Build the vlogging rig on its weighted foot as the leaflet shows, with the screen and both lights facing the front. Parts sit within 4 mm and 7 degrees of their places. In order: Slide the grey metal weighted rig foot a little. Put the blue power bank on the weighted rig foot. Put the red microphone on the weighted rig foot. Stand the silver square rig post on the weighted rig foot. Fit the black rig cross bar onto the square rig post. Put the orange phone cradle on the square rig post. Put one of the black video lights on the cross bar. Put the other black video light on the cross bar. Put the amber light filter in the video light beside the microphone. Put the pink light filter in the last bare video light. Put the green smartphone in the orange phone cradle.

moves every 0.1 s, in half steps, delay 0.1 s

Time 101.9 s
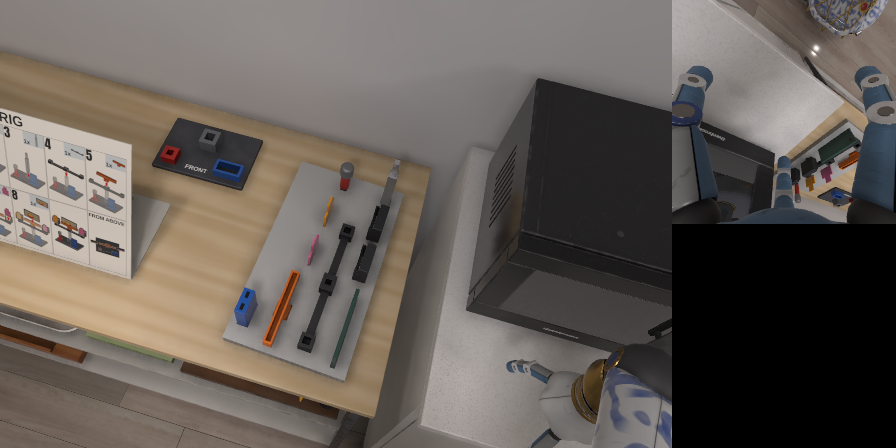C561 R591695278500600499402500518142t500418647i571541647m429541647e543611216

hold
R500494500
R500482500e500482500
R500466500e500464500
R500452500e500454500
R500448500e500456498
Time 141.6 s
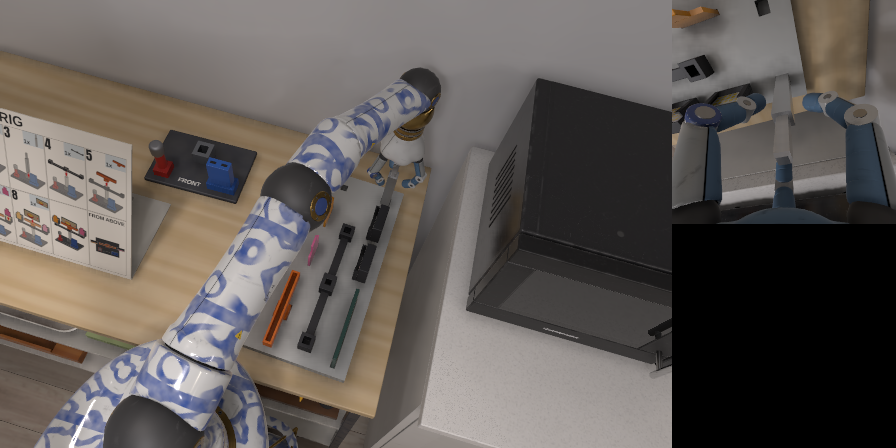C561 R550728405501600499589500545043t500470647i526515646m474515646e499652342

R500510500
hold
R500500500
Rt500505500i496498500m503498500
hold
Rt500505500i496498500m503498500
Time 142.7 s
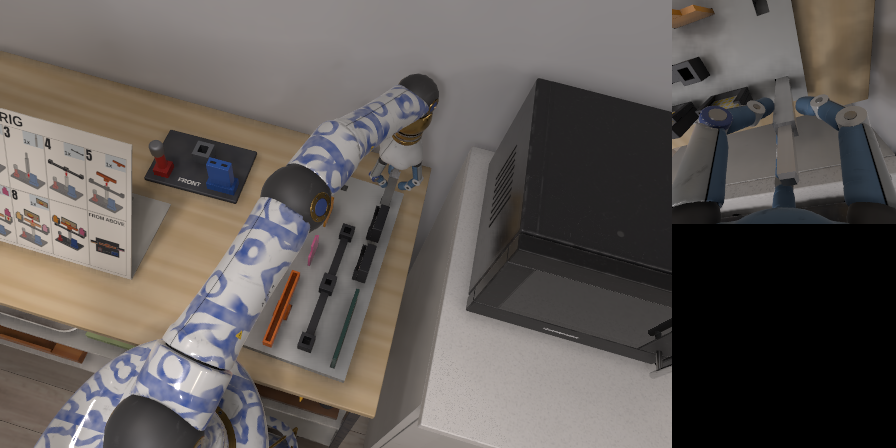C561 R550730405501600499589500545025t500481647i518510647m480511646e499653342

Rt500505500i496498500m503498500
Rt500499500i499500500m504498501
Rt500503498i497498498m502499499
Rt500506497i493495496m506497497
Rt500507497
Rm505497497
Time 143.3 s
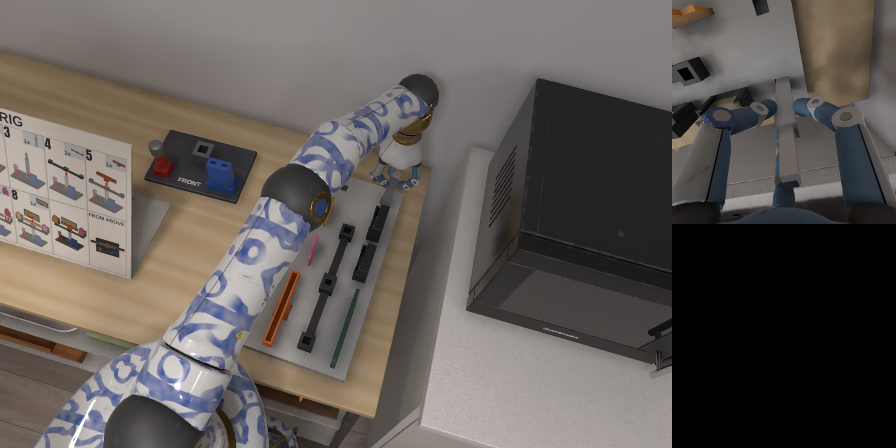C561 R550730405501600499589500545021t500484646i516509646m483510646e499653342

hold
Rm505496497
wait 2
R500488500
R498474501
R484458503e480474504
R464444507
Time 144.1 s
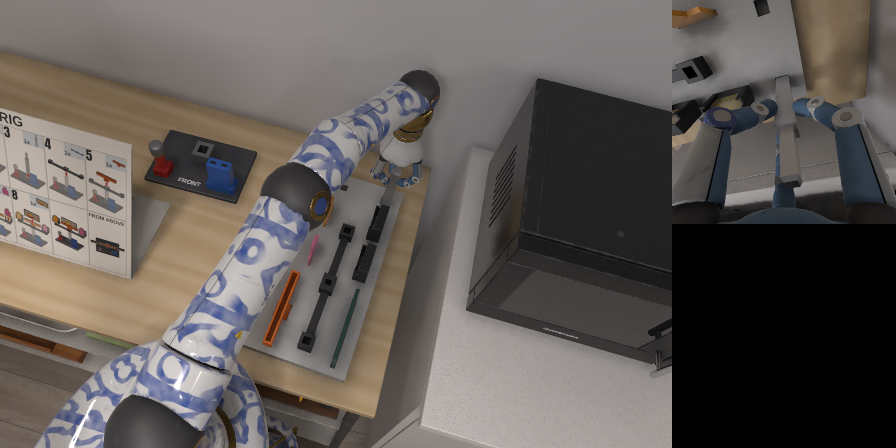C561 R548725405501600499589500545020t500484646i516509646m483510646e498651342

R435444512500498500500t500507497i493495496m506495497
R409450516500496500500i492494496m507494497
R391462520t500508497m508494496
R385470522498498501500
R385476522499496503500
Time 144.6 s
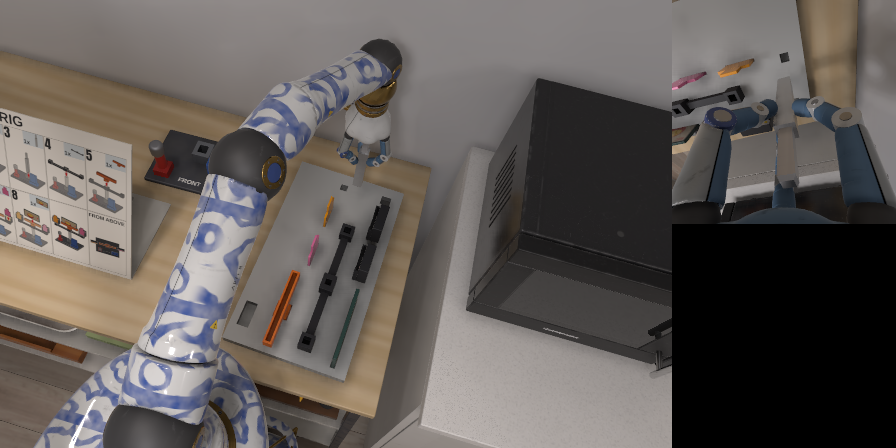C561 R528715409501600500589499547020t500484646i515509646m483510646e484637343

R390478522
R401482519500498500500
R421492515500498500500
R452506509
R480514504
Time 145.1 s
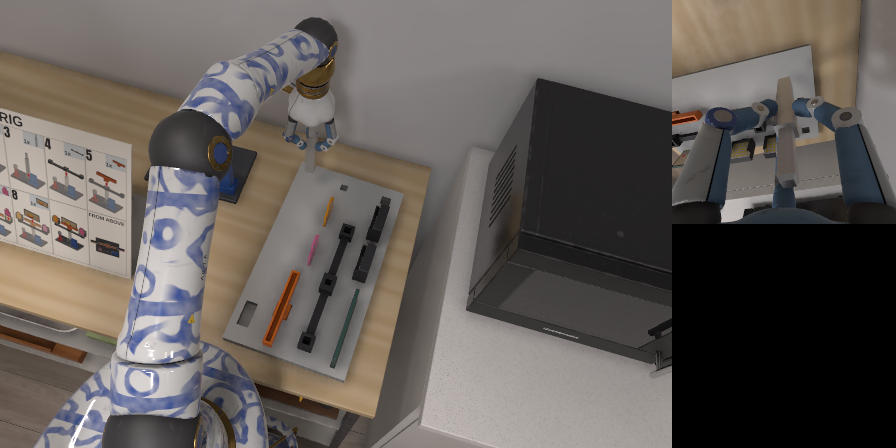C561 R503711414501600500587499549020t500484647i516509646m483510646e467629343

R494512502
hold
hold
hold
B500503500
B501511500
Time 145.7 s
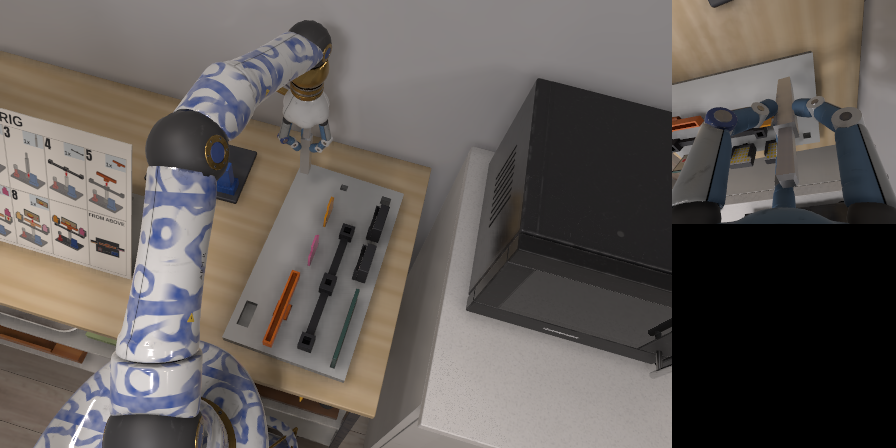C561 R502713414500600500587500549020t500484647i516509646m483510646e467630343

B501522500
R496500501 B502533500
B503542500
B503549500
B503552500
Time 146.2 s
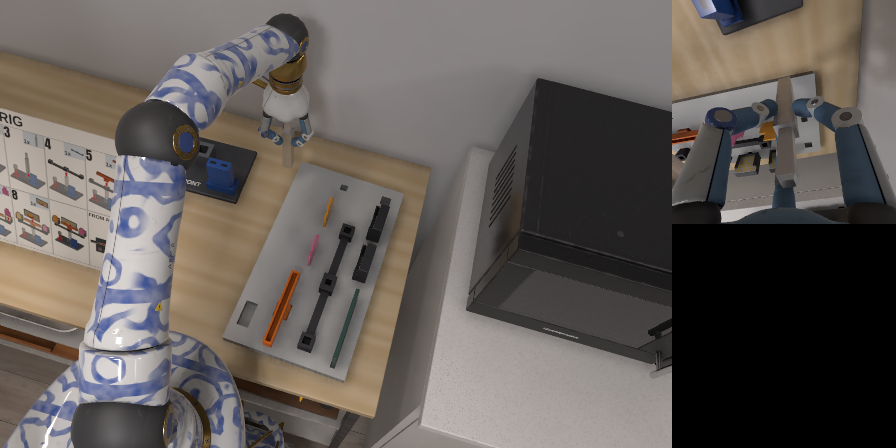C561 R488713419500600500587500549020t500484647i516509646m483510646e450630349

B503551500
B503547500
B503541500
B502533500
B501522500
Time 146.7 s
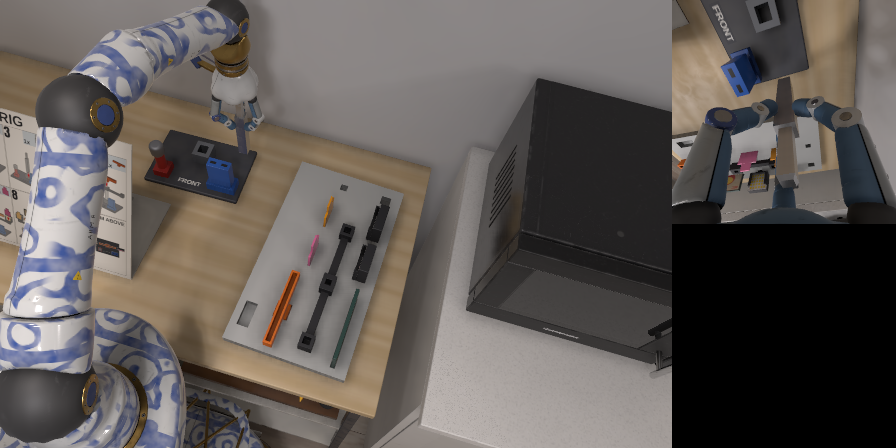C561 R464713427501600500587500549020t500484647i516509646m483510646e428630357

B500510500
Rt500508496i493493497m507493496
hold
hold
hold
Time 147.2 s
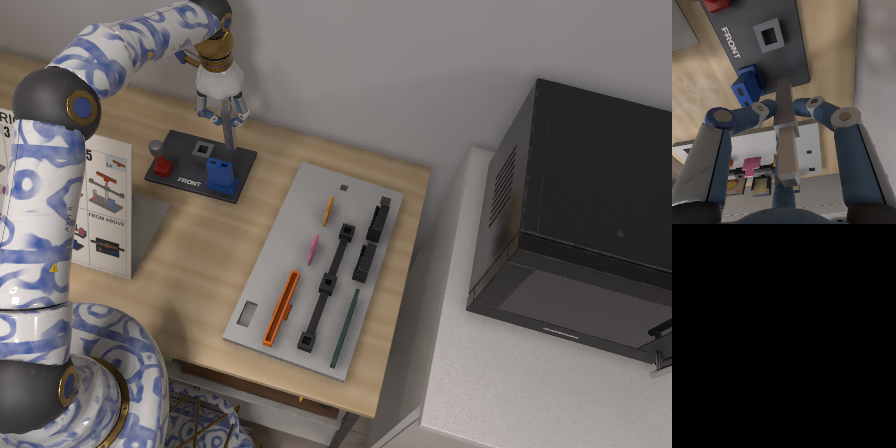C561 R461713428500600500587500549020t500484647i516509646m483510646e426630358

hold
hold
R490498501
R478498503
R456496506
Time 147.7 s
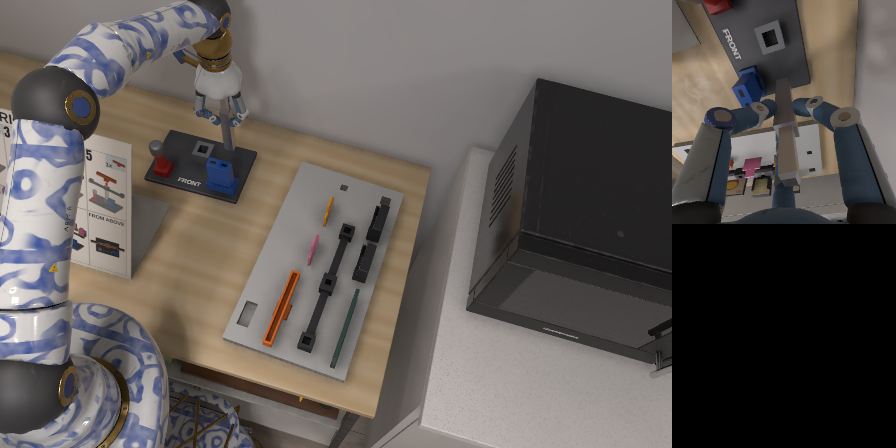C561 R459713428500600500587500549020t500484647i516508647m483509646e424630357

R440498509500498500500
R432508511
R440520511
R464524507499500503500
R484522503
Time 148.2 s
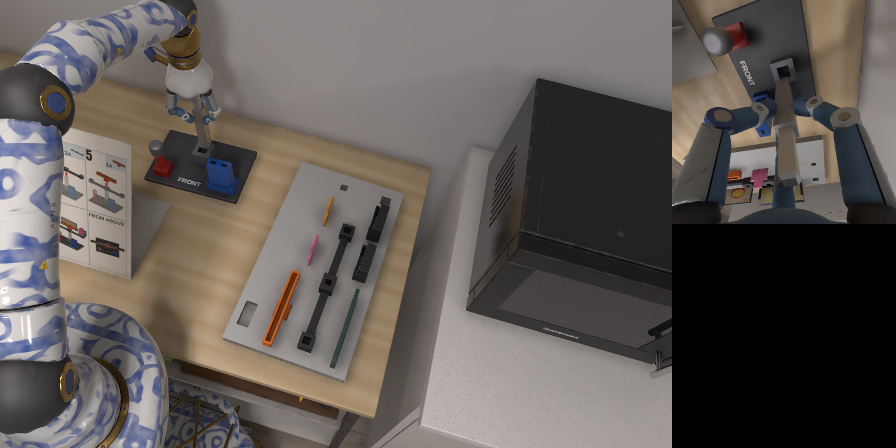C561 R445716431500600499587500550020t500483647i516508647m483509646e418630358

R496514499
hold
R500498500
hold
hold
R501502502504500499500
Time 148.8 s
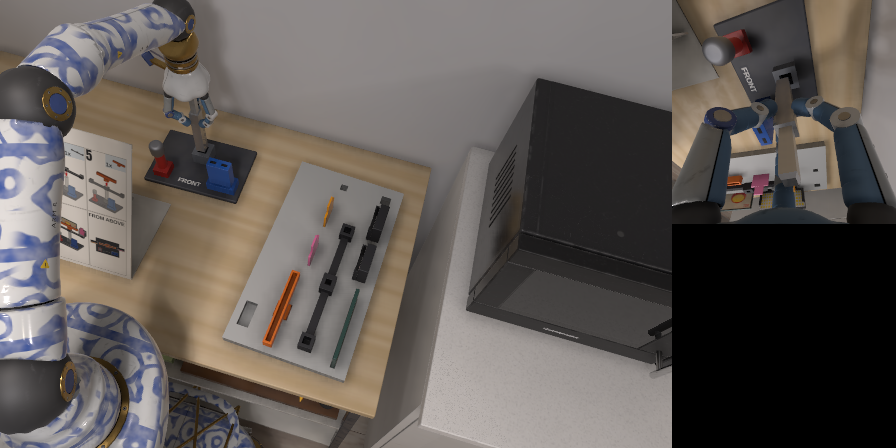C561 R444718431499600499587501550020t500483647i516508647m483509646e418631358

R499506503508502498500
R499508503
R500508500
R500510500
R500510500
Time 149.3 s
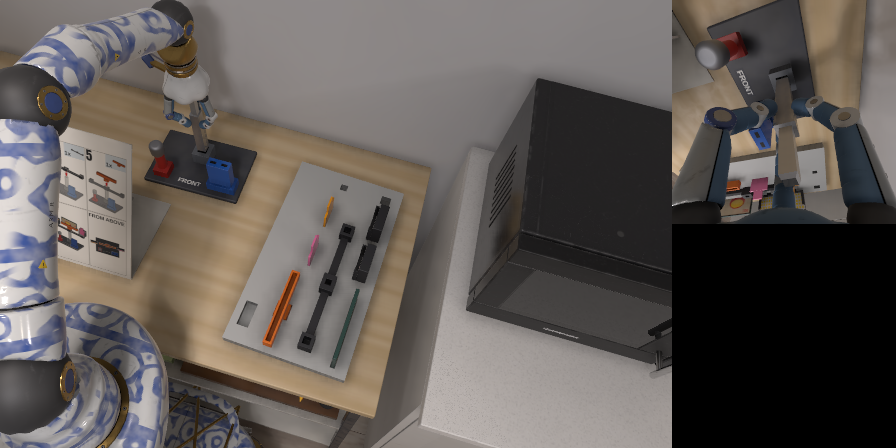C561 R444720431500600502587498549020t500483647i516508647m483509646e417630358

R500514500
R500518500
R500520500
R500518500
R502518499
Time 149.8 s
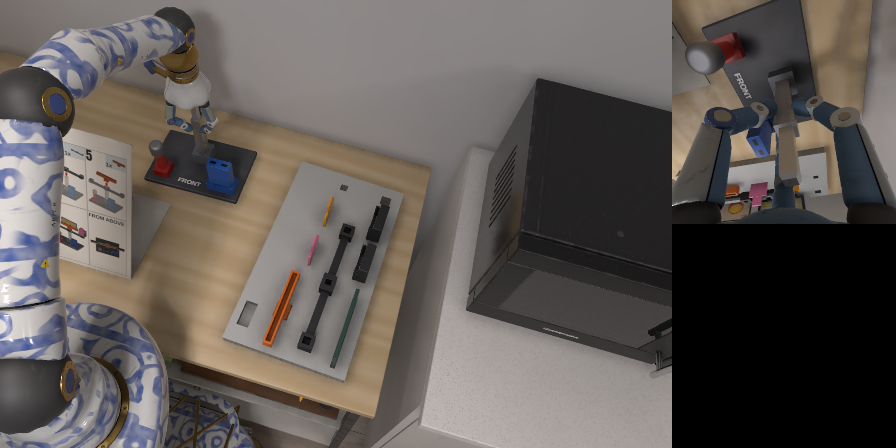C561 R444725431500600502587499549020t500483646i516508647m483509646e417632359

R502518499
R499514498
R499508498
R500504500
hold
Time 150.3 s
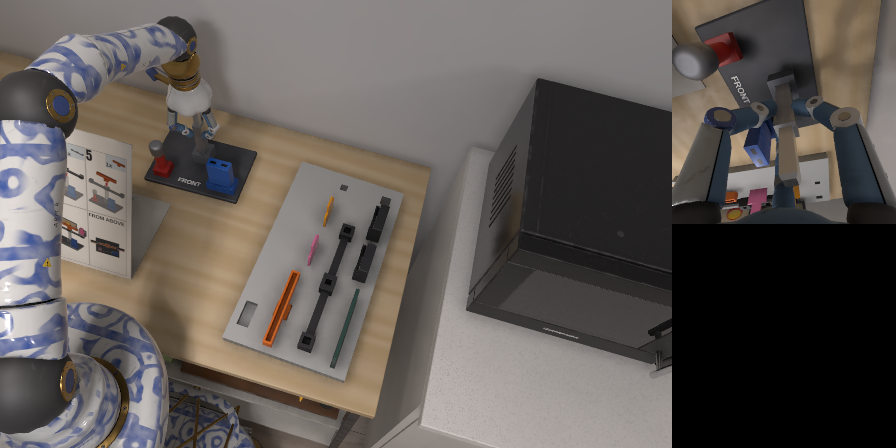C561 R444728431500600502587498549020t500483646i516508647m483509646e417634360

hold
R500500500
Rt500506497i495496497m504495497
Rt500502499i498499499m502498499
Rt500499500i501500500m499500500
Rt500499500i501501500m499501500
Rt500498500i502501500m498501500
Rt500498500i502501500m498501500
Rt500493500i505503500m495503500
Rt500490500i508505500m492505501
Rm494504501
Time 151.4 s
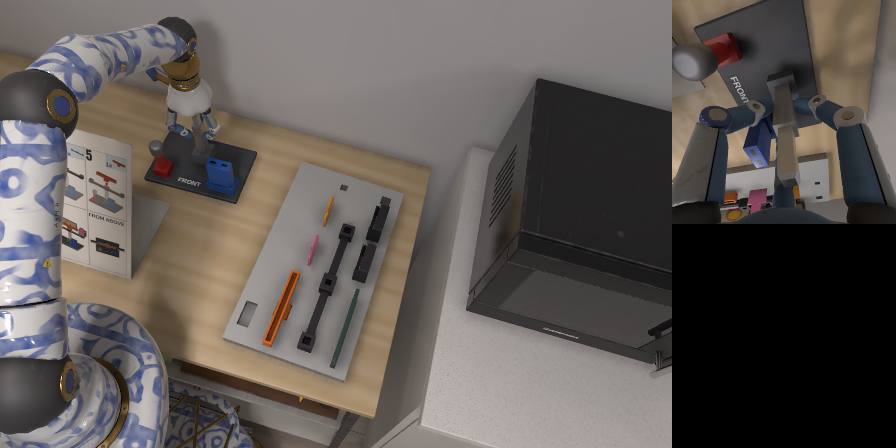C561 R444729431500600502587498549031t500477647i520511647m478512646e417634360

Rm497502501
hold
Ri501501500
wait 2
R500488500
R500472500
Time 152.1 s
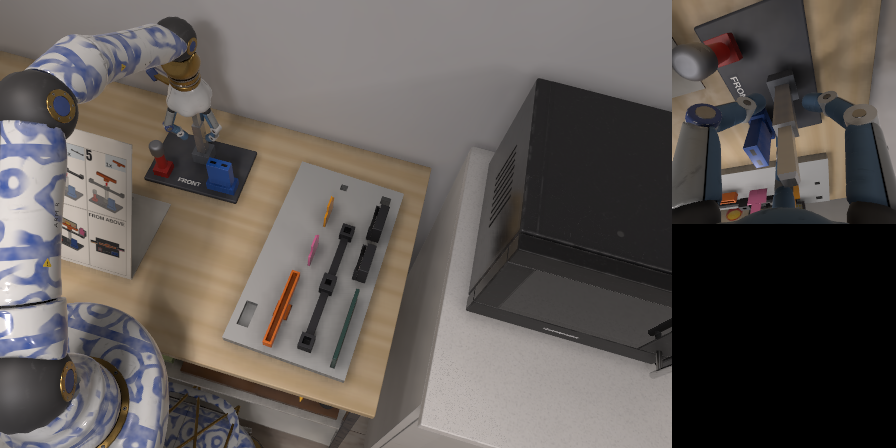C561 R444728431500600502587498549044t500470647i526515647m474515647e417633359

R499448498
R501430497t500497500i502501500m498501500
R506416494t500494500i505503500m495503500
R515416483500504500500
R540434456498514501500
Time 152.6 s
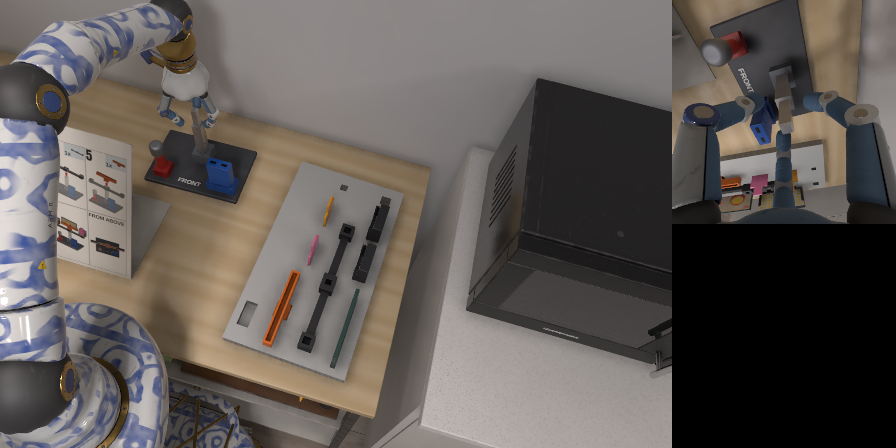C561 R445712431501600503587498549051t500466647i529516647m471516647e417625355

R565456427498522501500e507446462
R581478411498526501500
R584494406498528501500
R584514408498528501500
R582528409498526501500
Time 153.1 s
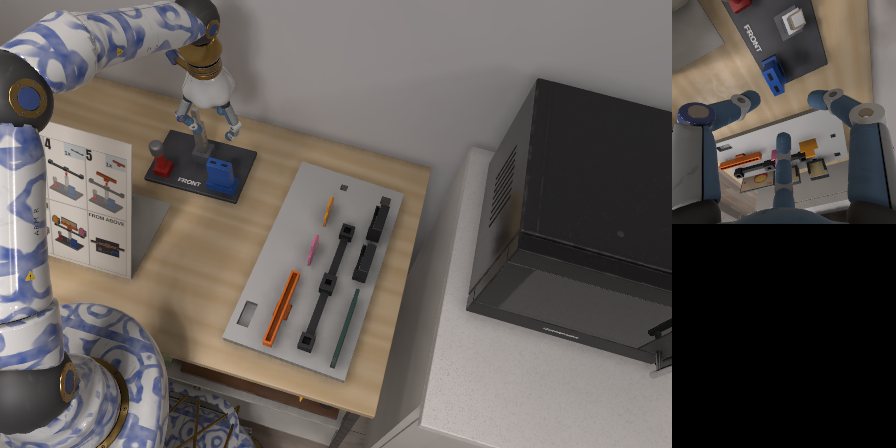C561 R463705411500600502596499529055t500464647i531518647m469518647e422612345

R580534409497526499500
R581536411497526499500
R579536412498526501500
R581538411498526501500
R583538411497526499500
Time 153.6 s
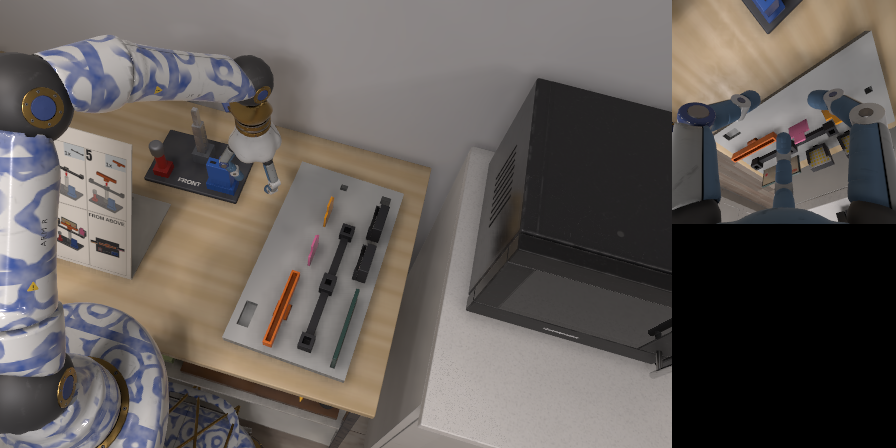C561 R484714388500600501600500506055t500464647i531518647m469518647e431610341

R582538409497526499500e544512499
R580536409498528501500e548514499
R579536412500526500500e554516498
R581536411499526498500
R577540413497526499500
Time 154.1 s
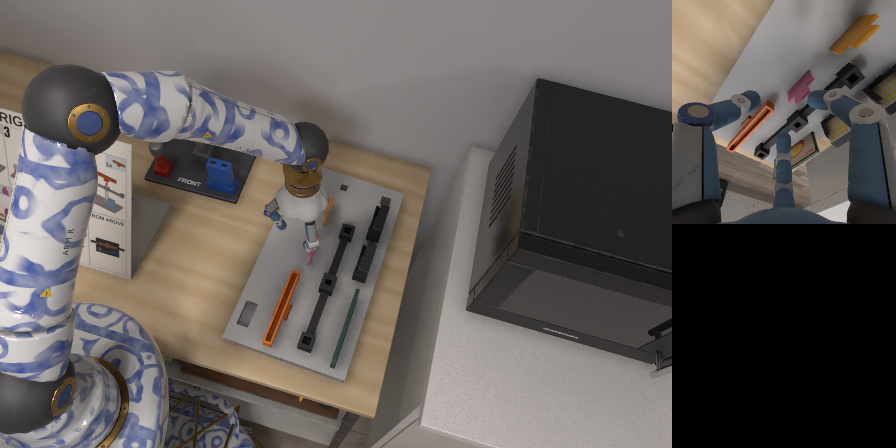C561 R506724365500600500598500483055t500464647i531518647m469518647e445614341

R563548428497522499500
R546554448499514498500
R525546473499508498500
R510534491
R502516499
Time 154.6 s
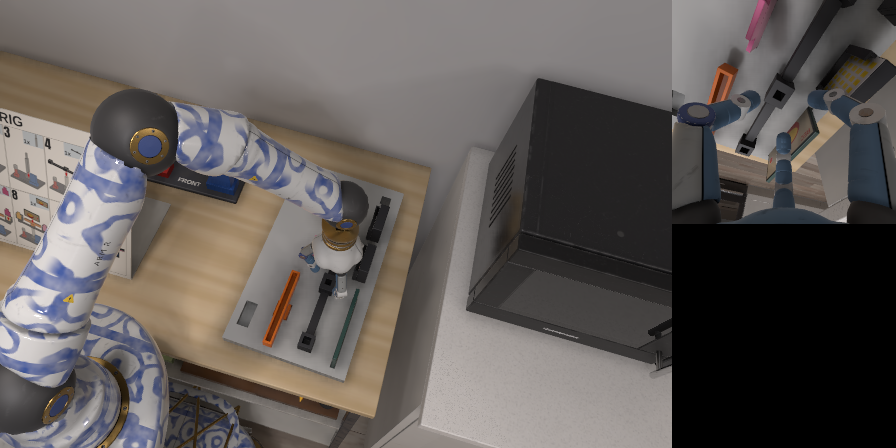C561 R518736351500600499595499468055t500464647i531518647m469518647e456621341

hold
hold
hold
R496508501
R494516500501498502500
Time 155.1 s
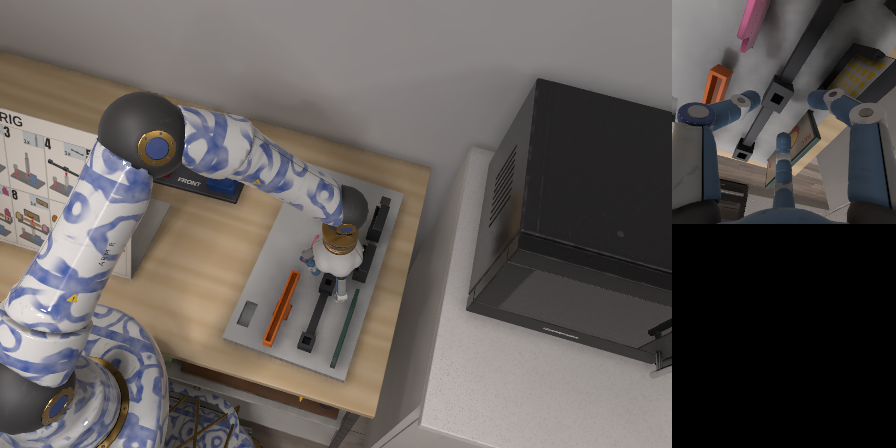C561 R518737351501600499595499468055t500464647i531518647m469518647e457621341

R496532499
R498540501
R498536501
R500524500
R500512500
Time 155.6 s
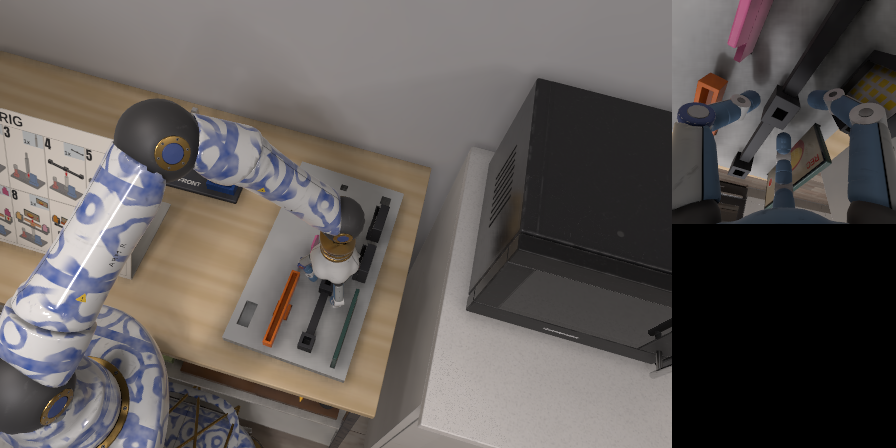C561 R517746351500600499595500469055t500464647i531518647m469518647e460626343

hold
hold
Rt500503500i497499500m503499500
Rt500505500i495497500m505497500
Rt500505500m505497500
Rt500505500i496497500m505497500
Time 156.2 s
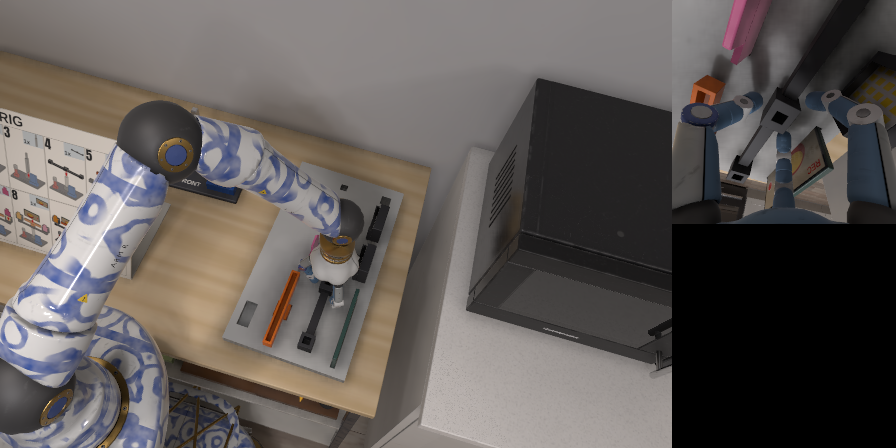C561 R517746351500600499595500469046t500469647i527516647m473515647e460626343

Rt500505500i495497500m505497500
Rt500505500m505497500
Rt500505500i495498500m505497500
Rt500505500i499500500m501500500
Rt500503499i496498498m505497498
Rt500506497i491495496m510494495
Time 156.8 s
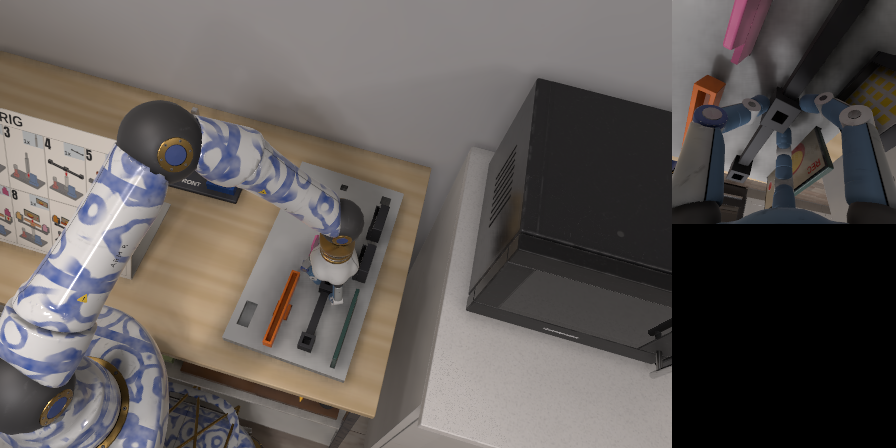C561 R517746351500600499595500469036t500475647i523514647m477514647e460626343

Rt500507496i489493495m512493494
Rt500507497m511494495
Rm510494496
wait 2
R500490500
R500480500
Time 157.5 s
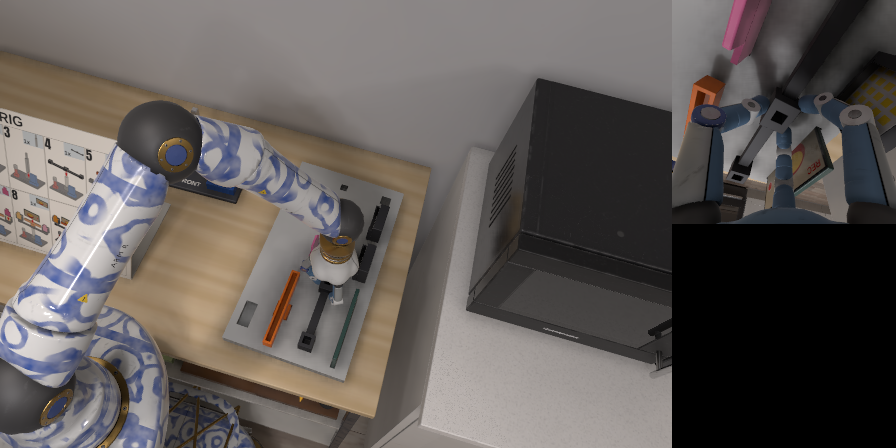C561 R517746351500600499595500469034t500475646i522513646m478513646e460626343

R500474500
R500476500
R500484500
hold
hold
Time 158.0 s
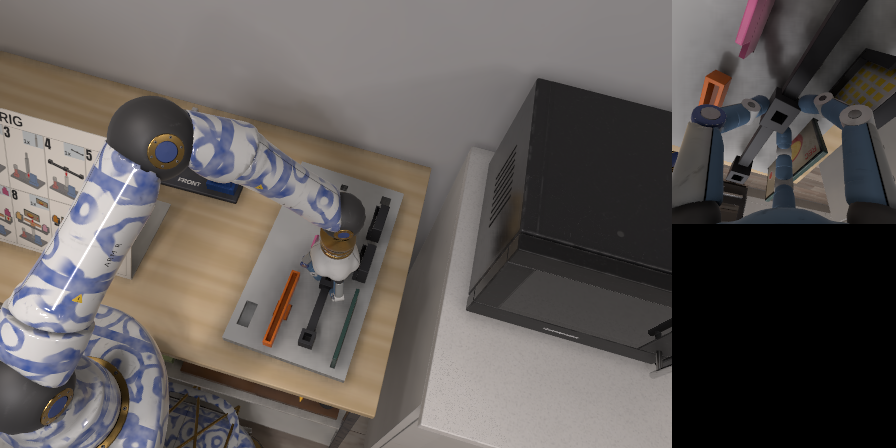C561 R517741351500600499595500469034t500475646i522513646m478513646e458623342

hold
R500486500500496500500
R498470501500490500500
R487448506500478500500
R475430514500468500500
R450424533500458500500
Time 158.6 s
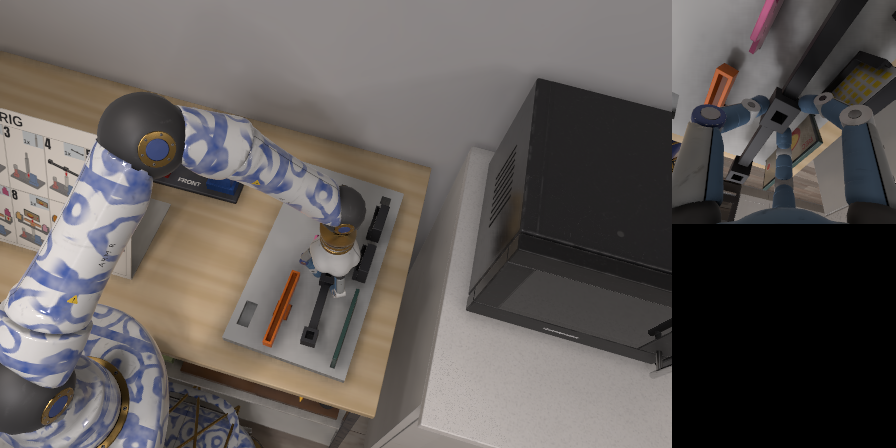C561 R516734352500600499598500480034t500475646i522513646m478513646e454616339

R423432548499452503500
R404448560499450503500
R397462566500452500500e428466491
R395468567500454500500
R397470566499456503500
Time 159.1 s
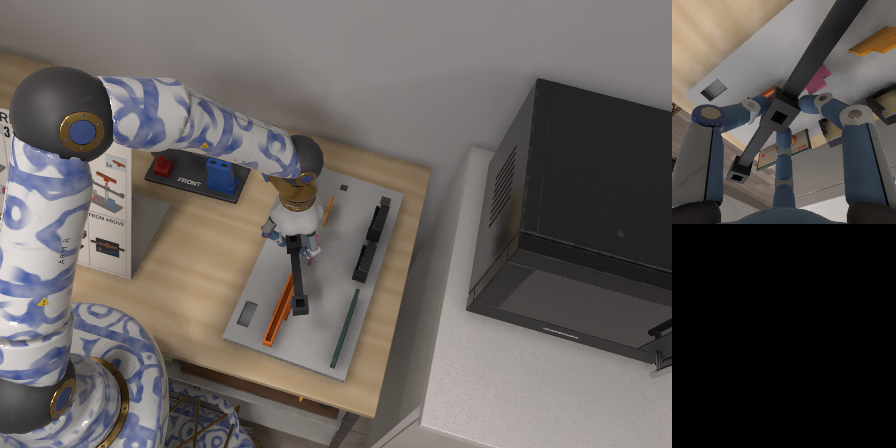C561 R494719365501600499598500522034t500475646i522513646m478513646e436605335

R400470569499456503500
R403470577501454502500
R411470585501454502500
R423468594501454502500t500508497m509493496
R433470601500454500500
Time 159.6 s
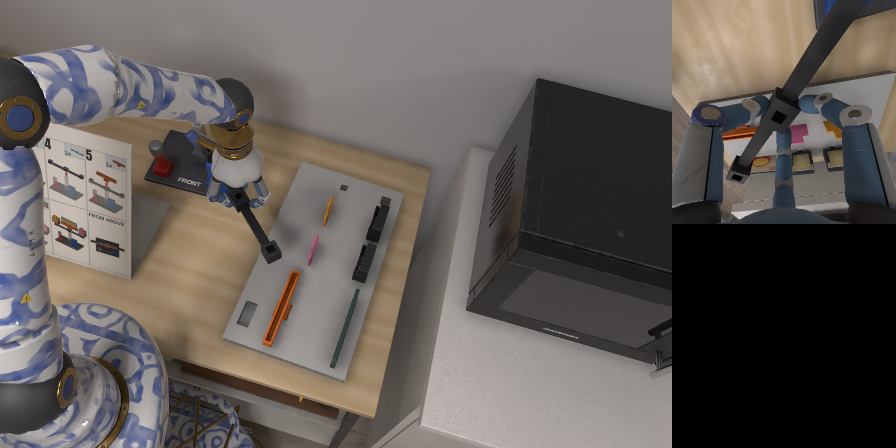C561 R469711385500600499581501559034t500475646i522513646m478513646e425603335

R440470607500454500500
R447470609501456502500
R449470611501456502500
R452470612503456501500
R451472610503456501500
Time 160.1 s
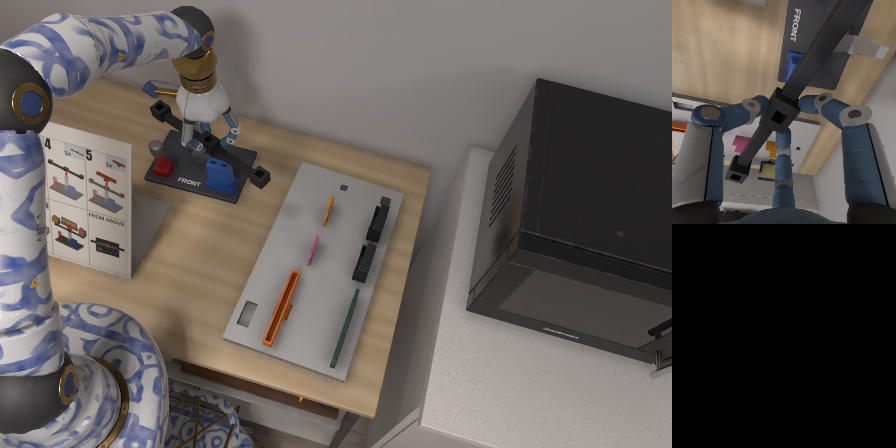C561 R454704413500600498550502586034t500475646i522513646m478512646e423613346

R459484595503462501500
R466498578503468501500
R481514546503482501500
R494522521502492499500
R499514504i491494496m509494496
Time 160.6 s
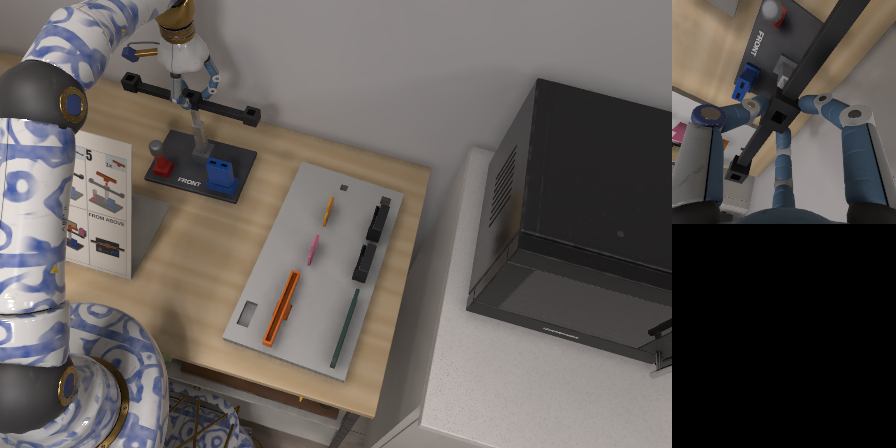C561 R445703432500600499526501597034t500475646i522513646m478512646e424627356

hold
R500500500
hold
hold
R501504502500498500500
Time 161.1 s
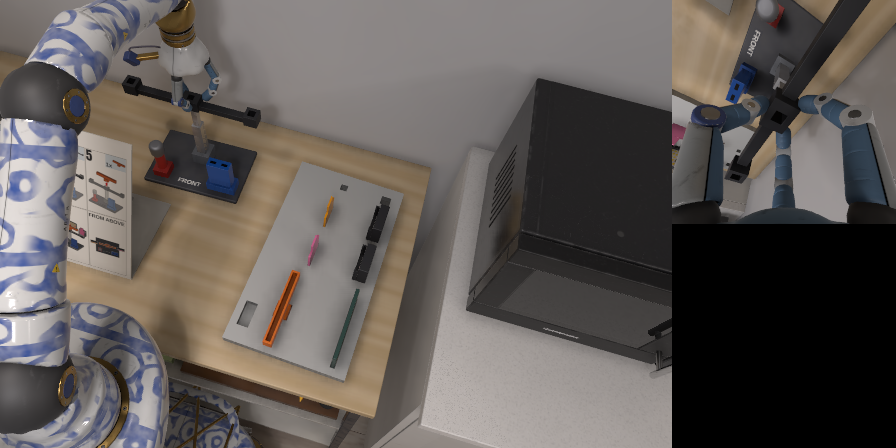C561 R445704433500600499525501597034t500475646i522513646m478512646e424627356

R501508502500496500500
R503510501
R502508499
R500508500
R500510500
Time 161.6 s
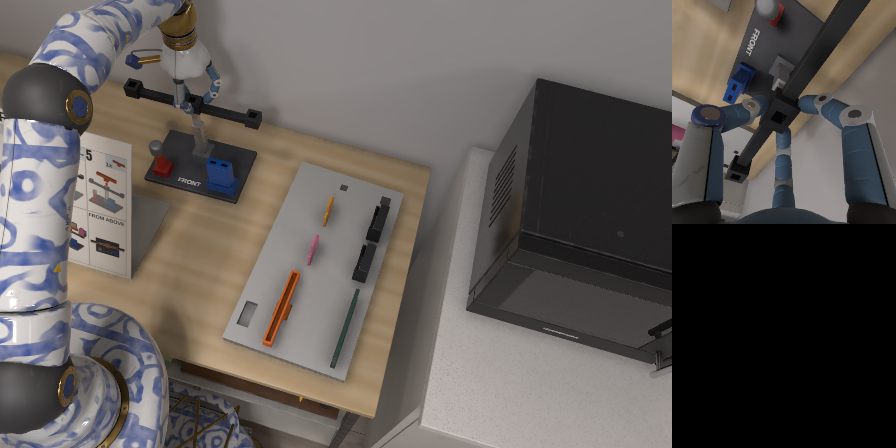C561 R445707433500600499523501597034t500475646i522513646m478512646e424628356

R500516500
R500520500
R500524500
R499524498
R499522498
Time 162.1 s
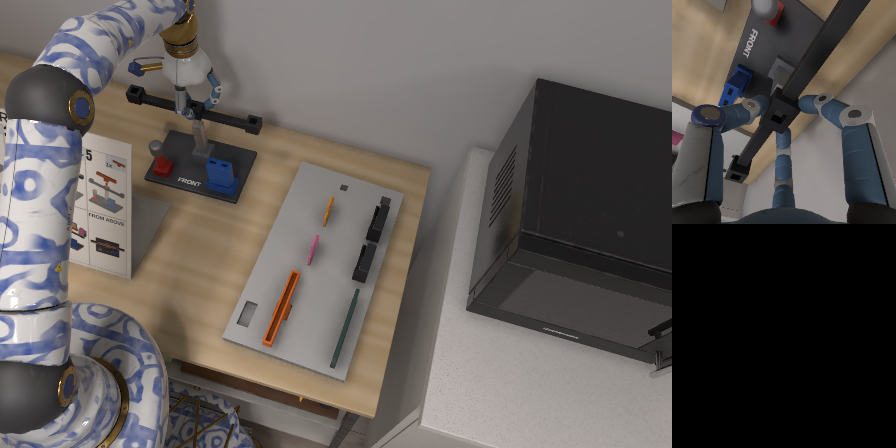C561 R445712433500600499523501597034t500475646i522513646m478512646e424629357

R500522500
R500522500
R500522500
R500516500
R500510500i492494497m510495497e495508506
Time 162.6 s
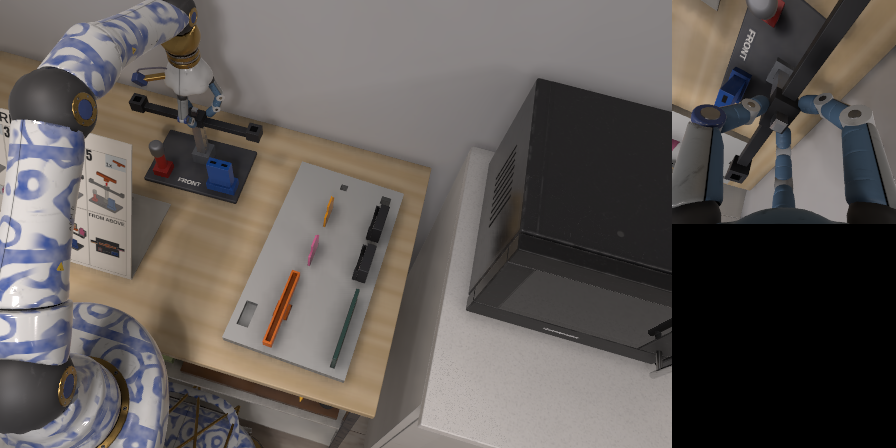C561 R445718433500600499523501597034t500475646i522513646m478512646e424631358

Re495504504
hold
hold
hold
Rt500504498i495497498m504497498
Rt500501500i499500500m500499500
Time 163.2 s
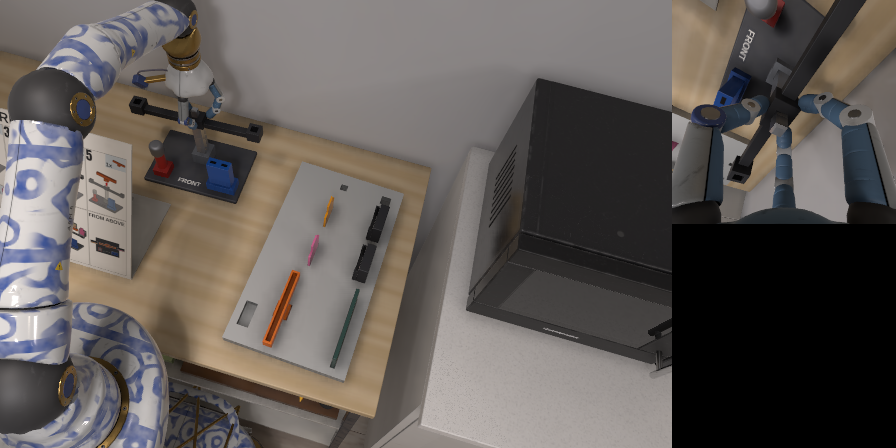C561 R445719433500600499523501597035t500475646i523512646m478513647e423632359

Rt500499500i501501500m499501500
Rt500499500i502501500m499501500
Rt500498500i502501500m498501500
Rt500497500i502501500m498501500
Rt500492500i507504500m492504500
Ri506504500
Rt500495500
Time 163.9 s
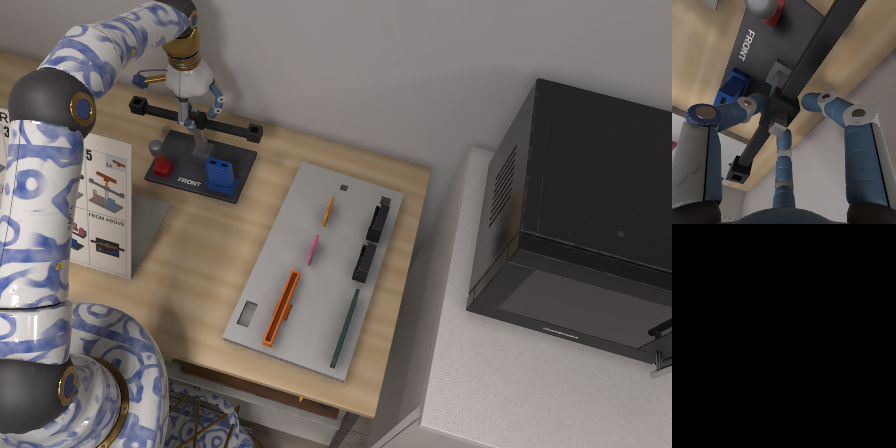C561 R445719433500600499523501597048t500468647i528516647m472516647e423632359

hold
Rt500499500
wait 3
R500488500
R501470497500498500500t500503500i497499500m503498500
R501448485500486500500t500502500m503498499
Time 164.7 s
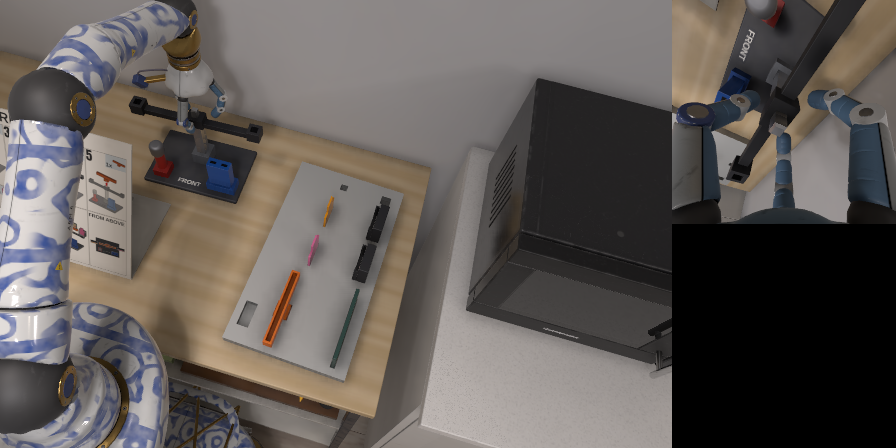C561 R445717433500600499523501597056t500464647i531518647m469518647e423631358

R504438467500474500500t500505499i493496498m508496498
R511456429501462502500t500501500i500499500m501500500
R516482390498456501500t500504499i496498499m504498499
R517498369498452501500t500501501i500500501m499500501
R518500366500450500500t500502500i497498500m503498500
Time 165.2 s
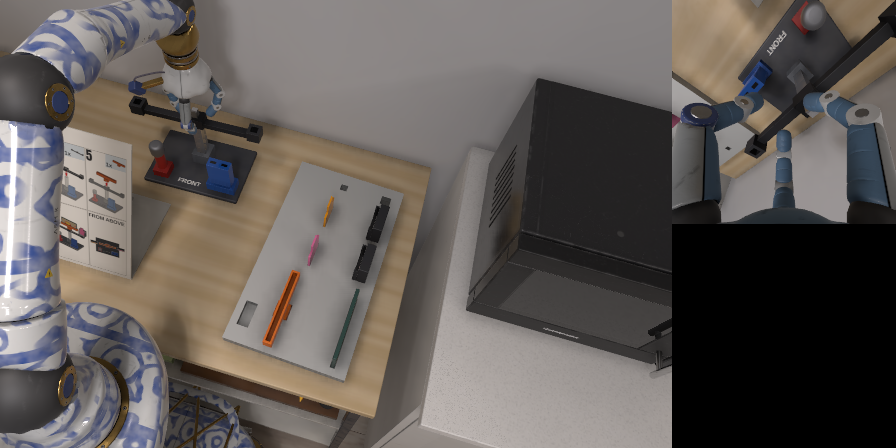C561 R448707416500600500494500600045t500469646i526515646m474515646e424610343

R521502367500450500500t500499501i501500501m499501501
R525502366498452501500
R535500371498452501500
R547502376498450501500i501501500
R562502384497450499500
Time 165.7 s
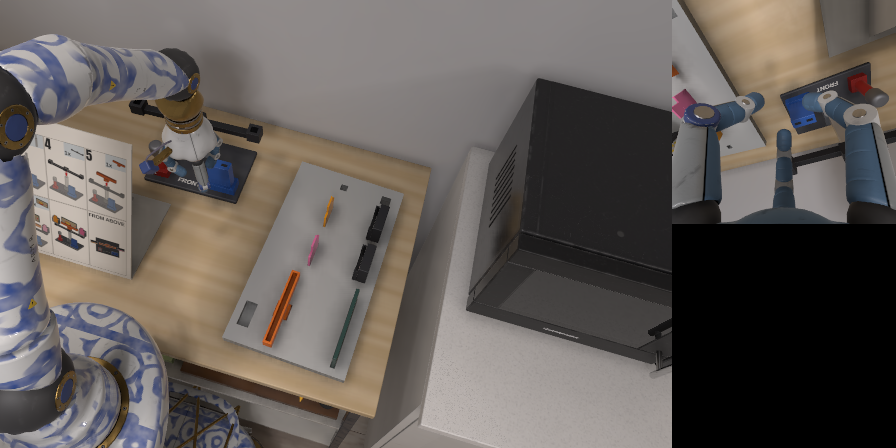C561 R455708382499600501452499587045t500469647i526515647m474515647e429595321

R574502390497450499500
R584500396497450499500
R592502399500450500500
R593502403500452500500
R592506406499454498500
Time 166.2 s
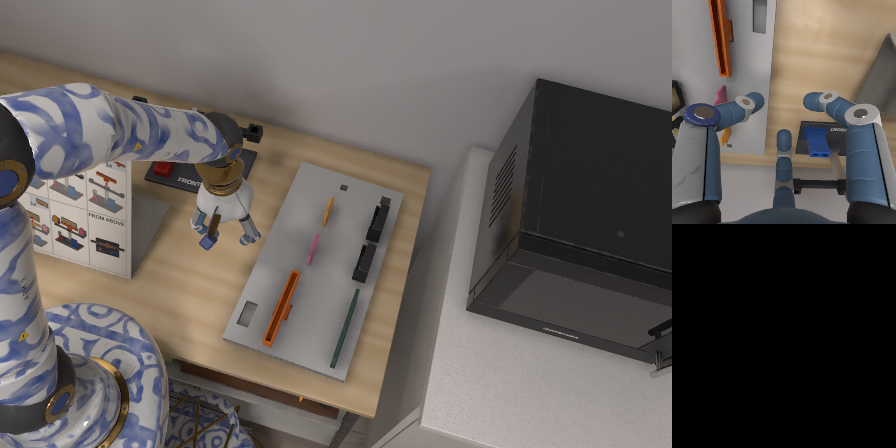C561 R475708355499600501418498558046t500469647i527516647m474516647e436591308

R580528416499458498500
R565556433499466498500e547518516
R542580459497478499500
R519592481
R506592494
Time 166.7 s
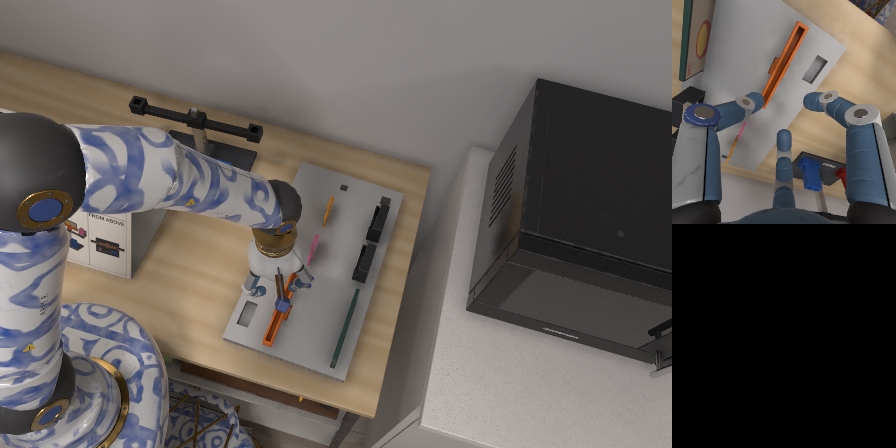C561 R492721338498600500405498532046t500469647i527516647m474516647e449597313

R502586499
R500566500
R498542501501498497500
R498518501
R500506500
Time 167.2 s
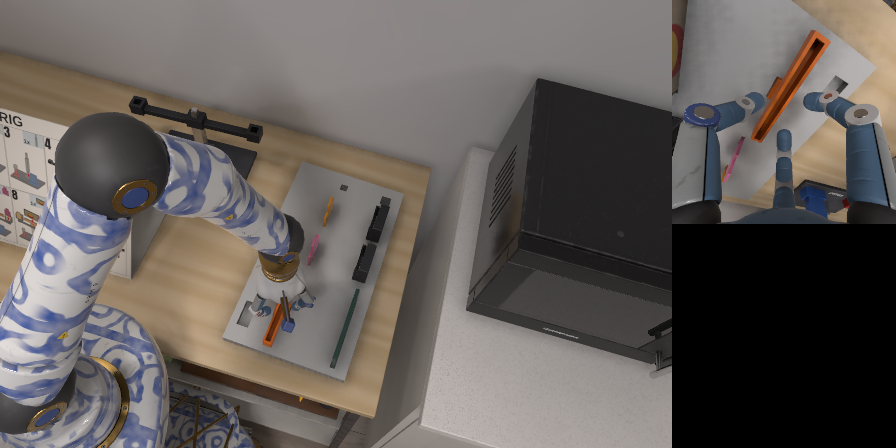C561 R492738338499600500405499531046t500469647i527516647m474516647e458604319

hold
hold
R499504503
R499512503498502501500
R499524503
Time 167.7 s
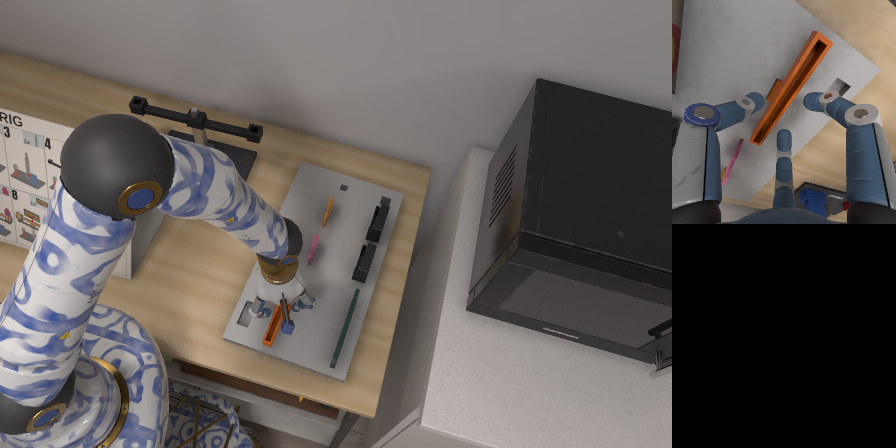C561 R492739338499600500405499531046t500469647i527516647m474516647e459605320

R498532501
R500528500
R500518500
R500508500
hold
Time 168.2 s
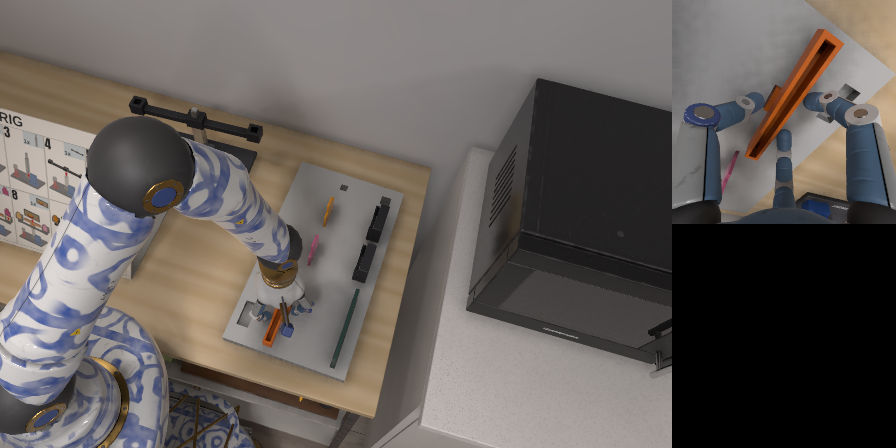C561 R492745338499600500405499532046t500469647i527516647m474516647e463609322

hold
Rt500504500i497498500m503498500
Rt500506500i496497500m505497500
Rt500506500i496497500
Rt500506500i495497500m505497500
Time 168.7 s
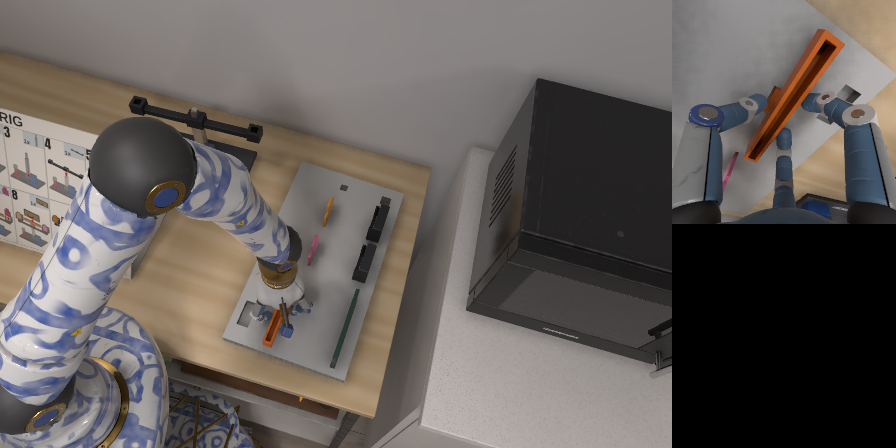C561 R492745338499600500405499531037t500474647i524513647m477513647e463608322

Rt500506500i495498500m505497500
Rt500506500i495498500m505497500
Rt500506500i495497500m505497500
Rt500501500i495497500m505497500
Rt500500499i500499500m506496499
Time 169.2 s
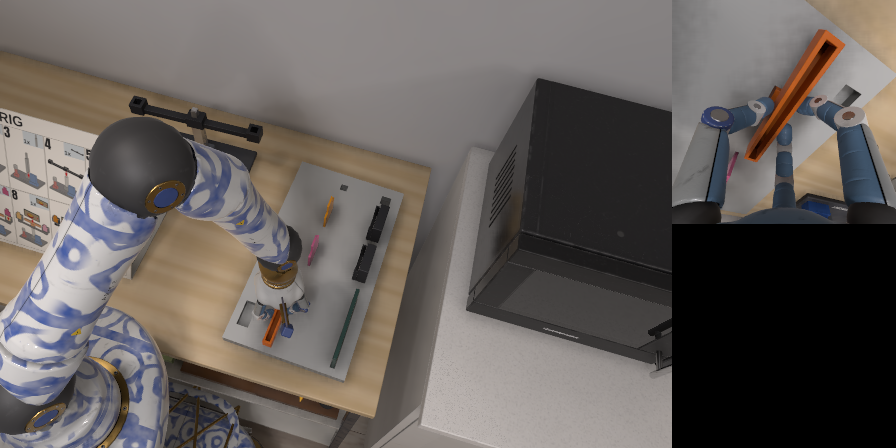C561 R492745338499600500405499531025t500480648i518511647m483511648e463608322

Rm506495499
Rt500505498i497498498m503497498
Rt500509497i492495497m505496497
hold
Rt500507498i495495498
Rm504495497
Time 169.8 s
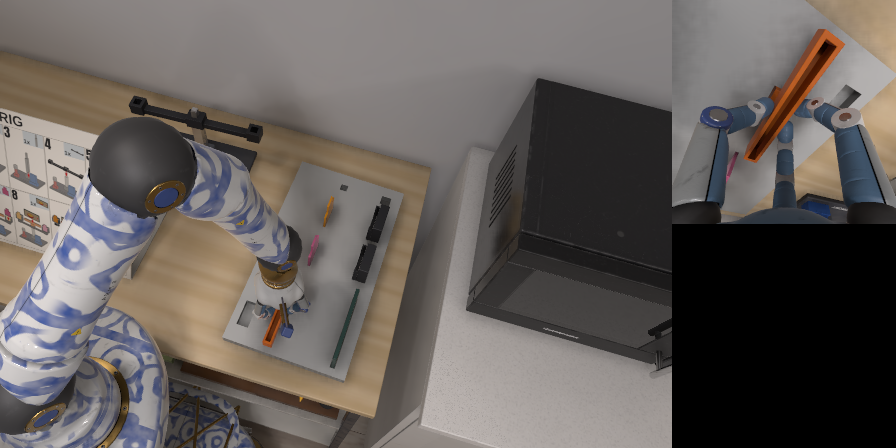C561 R492745338499600500405499531020t500480647i514510646m486510647e463609322

Ri498495498m504494497
hold
hold
R500494500
R500488500
